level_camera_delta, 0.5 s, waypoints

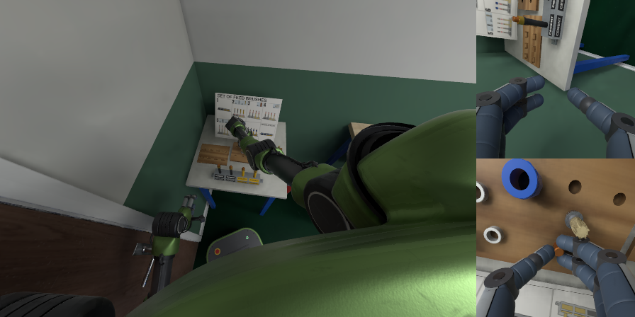R 46 889 612, 0 100 0, -98 -1 -18, 1, tips 0 -9 146, 12 10 147, -12 8 147. L -206 731 190, 5 66 75, -4 75 -66, 26, tips 0 22 145, 12 -21 147, -12 -21 147. Base. Head -22 60. Camera 924, 0 87 50, 100 0 0

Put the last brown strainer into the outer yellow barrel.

R503450495502498500499t500503499i500498499m500498499 L500500500500500500501t500500500i500500500m500500500 B500500500 E501499
